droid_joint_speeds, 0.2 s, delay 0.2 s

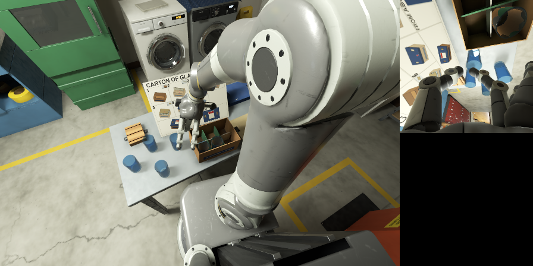R joints -38 2 -35 133 15 48 159, 443 106 176, 10 30 -95, -99 15 -6, 12, tips 0 -19 176, 30 125 157, 0 16 178, -30 125 157. Torso joints 717. Base. Camera 7 139 772, 52 -13 -84, -24 -97 0

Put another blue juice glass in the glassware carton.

[0.17, 0.58, 0.19, -0.48, 0.02, 0.70, -0.42, 0.92, 0.000, 0.000, 0.000, 0.000, 0.000, 0.000, 0.000, 0.000, 0.000, 0.000, 0.000, 0.000, 0.000, 0.000, 0.000, 0.00]
